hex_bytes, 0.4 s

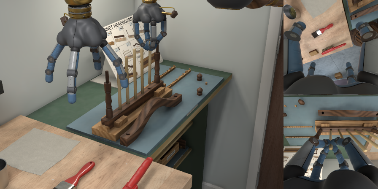R 27 503 1467, 1 100 0, -97 1 -23, 6, tips 0 -13 176, 13 0 176, 1 12 177, -12 1 176. L -162 427 963, 0 100 0, 20 0 98, 195, tips 0 110 179, 110 0 179, 0 -110 179, -110 0 179. Base. Camera 777, -1 44 90, 100 1 0

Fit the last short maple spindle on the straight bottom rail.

7FC81280F7F17F4801FF78008008008008008008008008008008008007FB7FC7FE800800800000800800800800800800800800800800800800800800800
